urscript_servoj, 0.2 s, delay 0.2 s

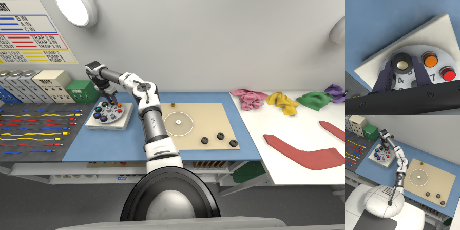R joints -8 93 -94 50 -86 89 -99, 813 370 79, 0 0 -100, -39 -92 0, 37. Torso joints 634. Base. Head -2 50. Camera 247 -3 601, 64 -2 -76, -3 -100 0
servoj([-0.1395, 1.6154, -1.6367, 0.8706, -1.4950, 1.5528, -1.7349])
rq_move(170)
set_torso([0.634])
set_base([0.000, 0.000, 0.0000])
set_head([-0.0331, 0.8705])

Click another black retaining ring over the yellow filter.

servoj([-0.1490, 1.5921, -1.6506, 0.8559, -1.5065, 1.5338, -1.7399])
rq_move(202)
set_base([0.000, 0.000, 0.0001])
set_head([-0.0319, 0.8693])
